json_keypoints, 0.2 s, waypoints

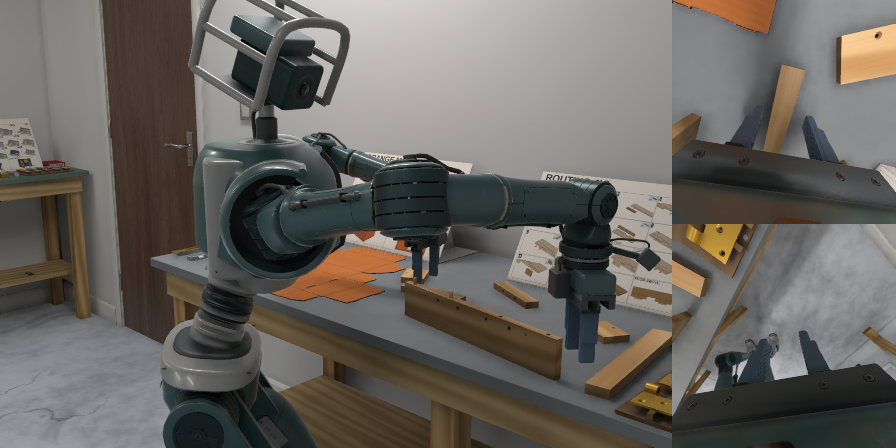R 470 -352 148, 0 -1 -100, -2 -100 1, 41. L 389 367 53, 1 0 -100, 72 70 1, 54. Base. Camera 58 -1318 542, 7 98 -21, 100 -7 -1
{"right": {"points": [470.0, -351.3, 267.8, 471.1, -321.9, 147.6, 469.8, -382.7, 148.1]}, "left": {"points": [388.4, 366.1, 173.0, 415.7, 392.5, 53.3, 362.6, 340.9, 52.8]}, "base": [0.0, 0.0, 0.000]}

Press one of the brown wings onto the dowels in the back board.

{"right": {"points": [469.6, -351.2, 267.3, 470.7, -321.6, 147.1, 469.2, -382.4, 147.5]}, "left": {"points": [389.1, 366.3, 173.6, 415.9, 391.9, 53.6, 362.4, 340.7, 53.6]}, "base": [0.4, -0.2, 0.000]}
